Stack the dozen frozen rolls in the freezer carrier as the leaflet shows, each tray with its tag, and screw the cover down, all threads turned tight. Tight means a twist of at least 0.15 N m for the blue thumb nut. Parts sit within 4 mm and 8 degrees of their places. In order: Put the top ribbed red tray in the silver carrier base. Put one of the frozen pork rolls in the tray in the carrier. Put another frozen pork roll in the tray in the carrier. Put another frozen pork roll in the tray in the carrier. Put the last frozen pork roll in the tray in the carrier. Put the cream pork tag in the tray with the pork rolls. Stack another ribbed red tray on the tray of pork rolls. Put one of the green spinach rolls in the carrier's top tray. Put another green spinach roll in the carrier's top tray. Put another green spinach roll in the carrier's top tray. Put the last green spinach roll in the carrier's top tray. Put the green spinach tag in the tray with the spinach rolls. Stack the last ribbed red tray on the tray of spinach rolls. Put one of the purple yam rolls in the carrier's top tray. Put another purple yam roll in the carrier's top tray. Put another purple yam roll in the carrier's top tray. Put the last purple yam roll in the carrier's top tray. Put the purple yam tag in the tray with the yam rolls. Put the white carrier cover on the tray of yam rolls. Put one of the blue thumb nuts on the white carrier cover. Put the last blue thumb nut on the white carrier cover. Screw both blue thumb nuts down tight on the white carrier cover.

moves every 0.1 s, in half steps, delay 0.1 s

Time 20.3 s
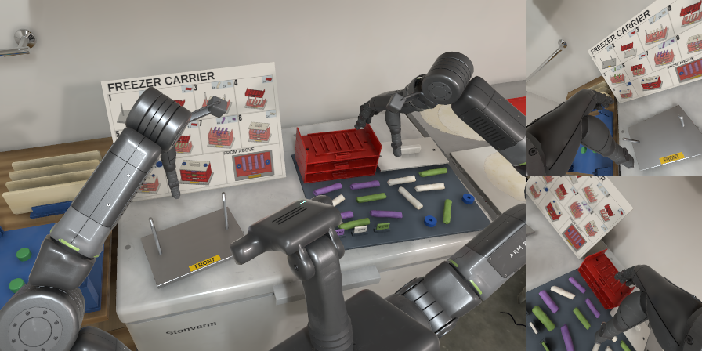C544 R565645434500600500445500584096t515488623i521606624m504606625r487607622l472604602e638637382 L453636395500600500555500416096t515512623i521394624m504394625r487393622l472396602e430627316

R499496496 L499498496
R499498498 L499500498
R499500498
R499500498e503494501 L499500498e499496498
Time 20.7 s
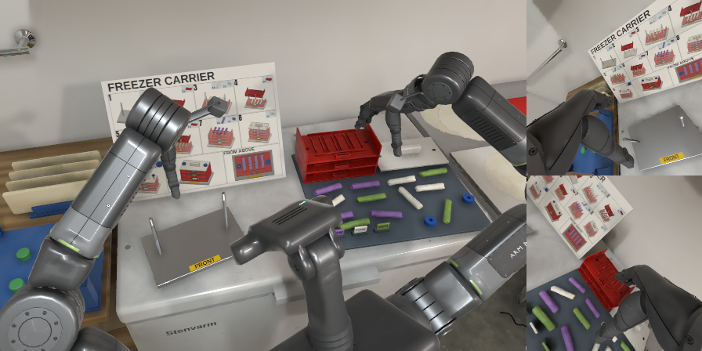C544 R565645434500600500445500584096t515488623i521606624m504606625r487607622l472604602e638637382 L453636395500600500555500416096t515512623i521394624m504394625r487393622l472396602e430627316

Re504490499 Le498492497
Re507486500 L499498496e497488495
Re507486500 Le497488495
R499502498e509482499 Le496486493
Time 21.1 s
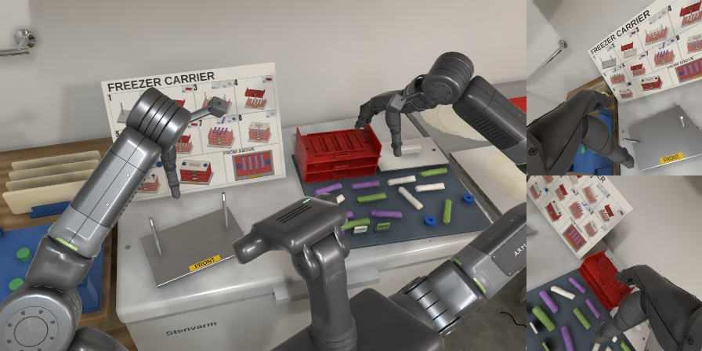C544 R565645434500600500445500584096t515488623i521606624m504606625r487607622l472604602e639636382 L453636395500600500555500416096t515512623i521394624m504394625r487393622l472396602e429626316

Re509480499 Le496482491
Re511476498 Le496480491
Re511474498 Le496478491
R499498498e512470497 Le496476491
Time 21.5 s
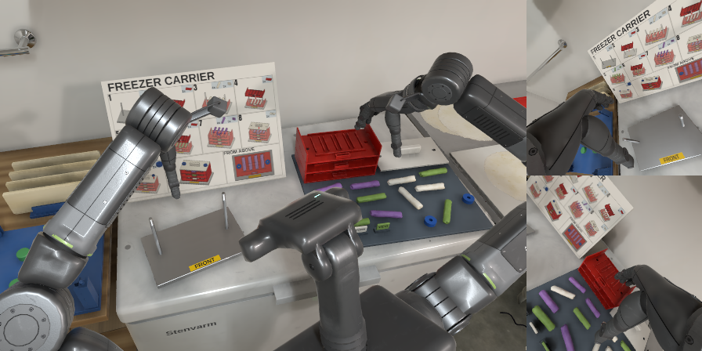C544 R565646434500600500445500584096t515488623i521606624m504606625r487607622l472604602e641632381 L453636395500600500555500416096t515512623i521394624m504394625r487393622l472396602e428622314

Re512468497 L499502498e497474488
Re512466497 Le498472487
Re512466497 Le498470487
Re512464497 Le499470488
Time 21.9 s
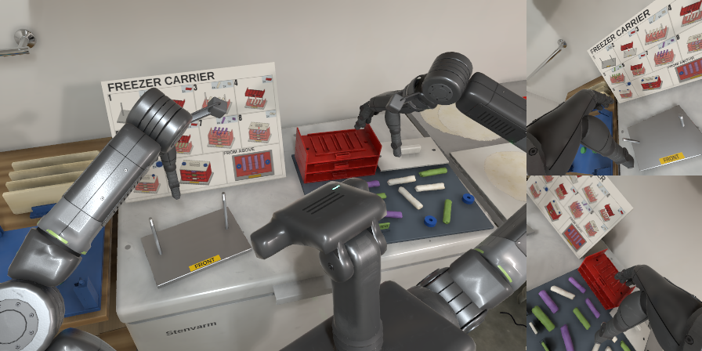C544 R565646434500600500445500584096t515488623i521606624m504606625r487607622l472604602e643626380 L453637395500600500555500416096t515512623i521394624m504394625r487393622l472396602e428617311

Re512462497 Le499468488
Re511460495 Le499466488
Re511460495 Le499466488
Re509460496 Le501468490
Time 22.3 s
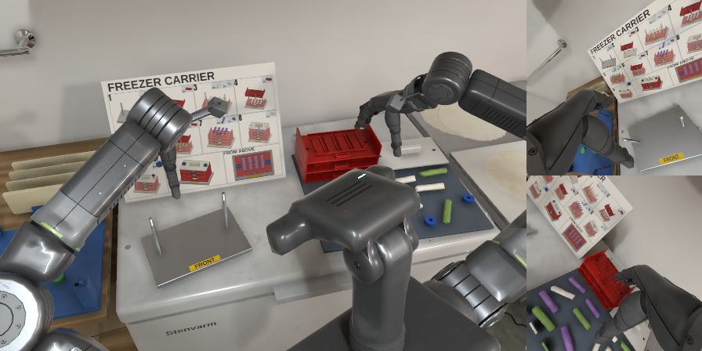C544 R565646434500600500445500584096t515488623i521606624m504606625r487607622l472604602e646618379 L453637395500600500555500416096t515512623i521394624m504394625r487393622l472396602e428610308

Re508460497 Le501468490
Re508460497 Le502468492
Re508460497 Le502468492
Re506458498 L499498496e502468492
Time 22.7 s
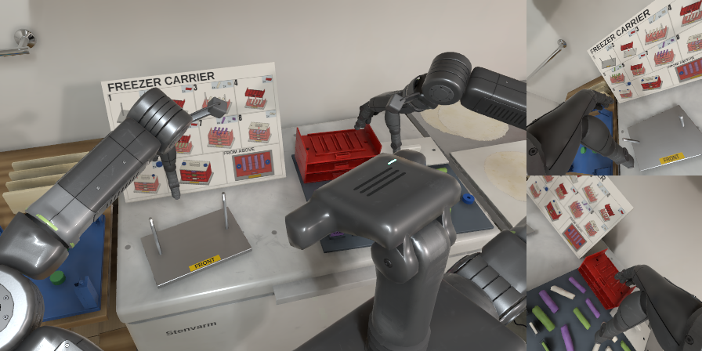C544 R565646434500600500445500584096t515488623i521606624m504606625r487607622l472604602e648610379 L453637395500600500555500416096t515512623i521394624m504394625r487393622l472396602e428604306

R499498496e506458498 Le502468492
Re503456498 Le503468493
Re503458498 Le501470494
Re503460501 Le502472496
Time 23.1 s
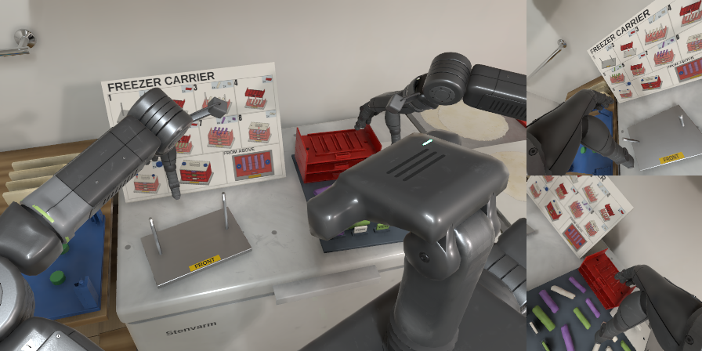C544 R565646434500600500445500584096t515488623i521606624m504606625r487607622l472604602e649601378 L453637395500600500555500416096t515512623i521394624m504394625r487393622l472396602e428598305

Re501460502 Le502470496
Re501458502 L499496498e502470496
Re499458503 Le502470496
R501496497e499458503 Le502470499
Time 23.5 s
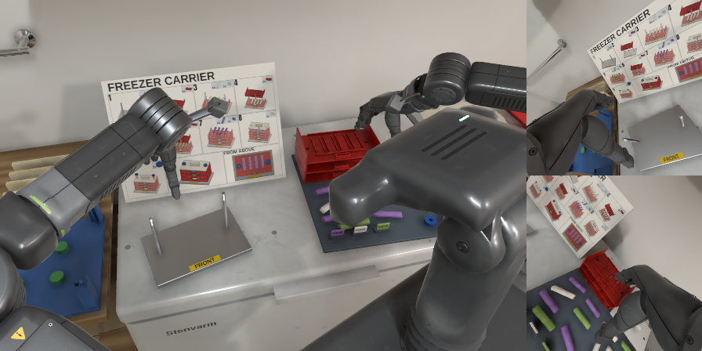C544 R565646434500600500445500584096t515488623i521606624m504606625r487607622l472604602e649593379 L453636395500600500555500416096t515512623i521394624m504394625r487393622l472396602e429592304

Re498458504 Le502470499
Re496458505 L499498496e502470499
R498496497e496460508 Le502472499
Re496460508 Le500472500
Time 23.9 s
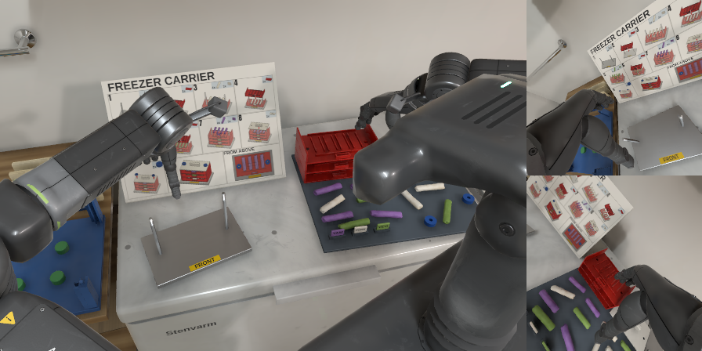C544 R565646434500600500445500584096t515488623i521606624m504606625r487607622l472604602e648585379 L453636395500600500555500416096t515512623i521394624m504394625r487393622l472396602e429586304

Re496464508 Le501474502
Re496470508 Le501476502
Re496474505 L498498497e501482502
Re496478505 Le500484500
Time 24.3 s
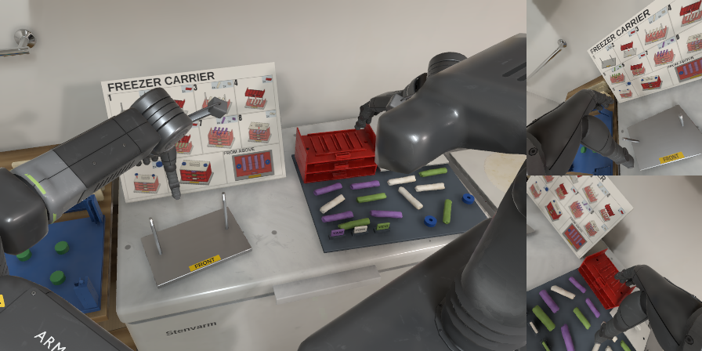C544 R565646434500600500445500584096t515488623i521606624m504606625r487607622l472604602e647577381 L453637395500600500555500416096t515512623i521394624m504394625r487393622l472396602e429581304

Re498482504 Le501486502
Re498484504 Le501488502
Re498486504 Le499490503
L501496497
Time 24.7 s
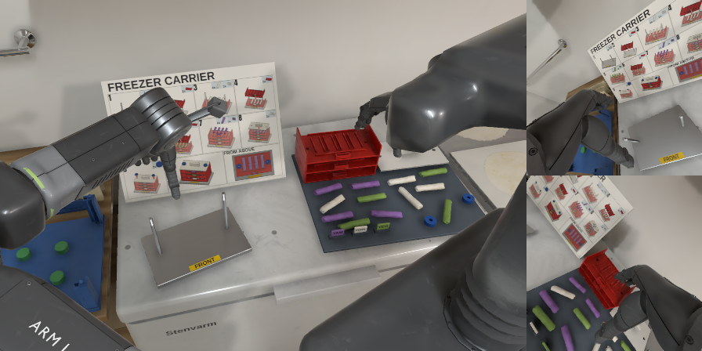C544 R565646434500600500445500584096t515488623i521606624m504606625r487607622l472604602e647573382 L453636395500600500555500416096t515512623i521394624m504394625r487393622l472396602e429578304

Re499492503 Le500494500
R501496497
L498494497
hold
